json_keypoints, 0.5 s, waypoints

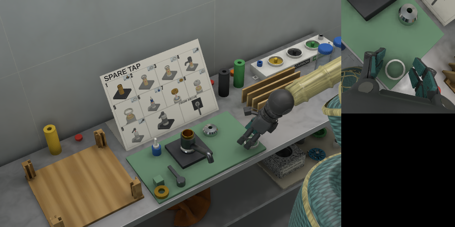R 617 -13 46, 35 29 -89, 64 -77 0, 70. Camera -526 697 1390, 69 -25 -67, -38 -92 -5
{"arm": {"points": [574.5, -48.0, 152.9, 587.4, 21.3, 45.8, 645.6, -47.9, 46.2]}}

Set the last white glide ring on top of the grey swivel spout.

{"arm": {"points": [573.3, -48.0, 146.6, 586.2, 21.2, 39.4, 644.5, -47.9, 39.9]}}
